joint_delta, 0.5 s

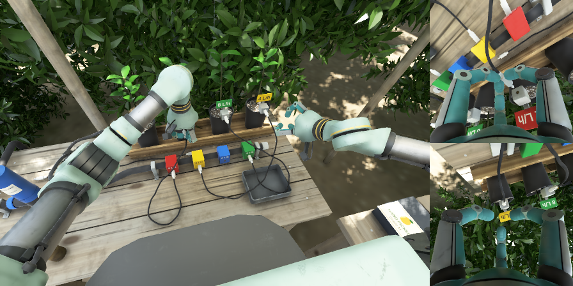R joints 24 77 -44 126 35 -48 32, 509 -364 204, 81 14 -57, 32 71 63, 31, tips 0 -23 132, 21 12 133, -20 12 132. L joints 62 0 -57 72 97 -134 9, 561 -25 157, 8 0 -100, 11 99 1, 5, tips 0 14 132, 6 -7 131, -5 -8 132. Torso joints 474. Base. Camera 100 -21 683, 61 -14 -78, -23 -97 0

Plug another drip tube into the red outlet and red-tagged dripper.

R500500500501500499501499t500500500i500500501m499501500 L524460529371450550385497t500484489i482513483m516514482 B500500500
